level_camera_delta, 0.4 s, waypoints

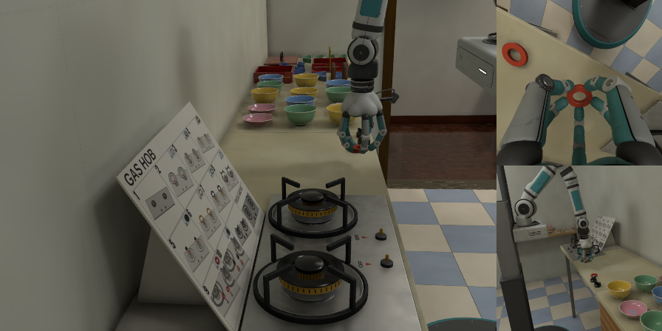R 280 456 1322, 0 100 0, -57 1 -82, 40, tips 0 -27 146, 26 -9 146, 16 22 146, -17 23 146, -26 -8 146. Base. Camera 521, -2 35 94, 100 4 0

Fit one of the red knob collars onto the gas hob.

R485495358499497500485t500505498i495501498m496494497r505494497l505502498 B500500500
